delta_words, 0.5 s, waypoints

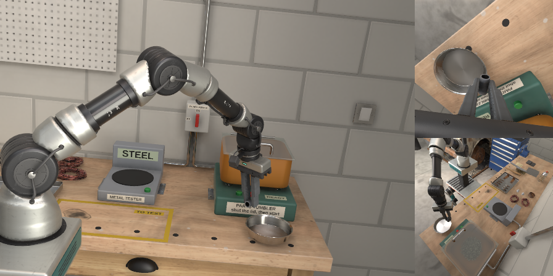R 197 587 1290, 18 97 19, -73 0 68, 20. Camera 695, 3 29 96, 100 -10 0

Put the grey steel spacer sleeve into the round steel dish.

R right 61 down 27 near 28 cw 2 close 20
